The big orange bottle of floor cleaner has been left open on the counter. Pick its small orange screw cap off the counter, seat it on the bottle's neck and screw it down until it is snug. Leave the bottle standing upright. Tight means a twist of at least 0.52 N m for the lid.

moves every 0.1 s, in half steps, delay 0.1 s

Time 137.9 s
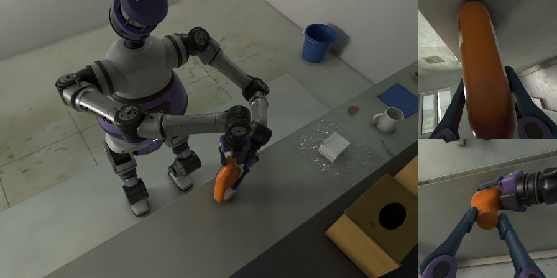C555 R532732389500600500600500493037e454694399 L530765387449564443574500433060e566754495

R501504498500610500500
R501504498500610500500
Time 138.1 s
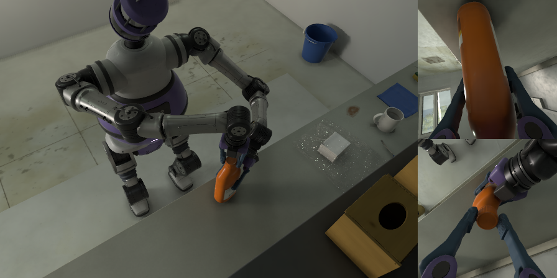C555 R532732389500600500593500463037e454694399 L530765387449564443574500433060e566754495

R500504500500612500500
R498504499500612500500
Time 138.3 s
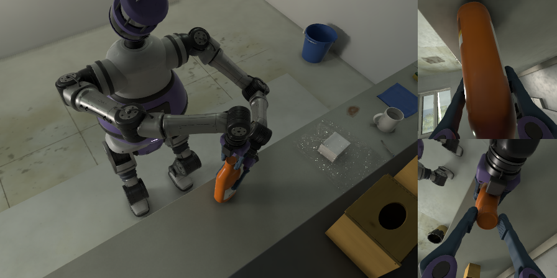C555 R532732389500600500562500422037e454693399 L530765387448564443574501433060e566754495

R499504497500610500500
R499504497500610500500
